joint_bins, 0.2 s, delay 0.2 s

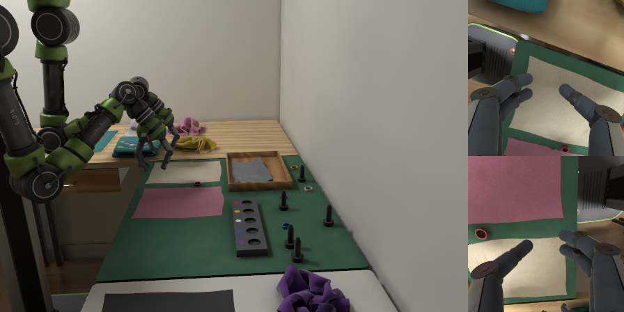R joints -49 3 124 -30 -97 -141, 384 42 73, 0 0 -100, -100 3 0, 36, tips 0 -27 146, 12 26 147, -12 26 146. L joints 0 -16 140 -9 -86 -169, 387 240 62, -1 0 -100, 97 24 -1, 36, tips 0 27 145, 12 -26 147, -12 -26 147. Torso joints 554. Base. Camera 589 -1149 509, 4 94 -33, 100 -5 -2

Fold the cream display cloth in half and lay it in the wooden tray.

124 130 122 127 131 133 74 128 128 128 128 128 128 128 128 128 128 126 126 128 132 129 73 128 128 128 128 128 128 128 128 128 128 128 128 128
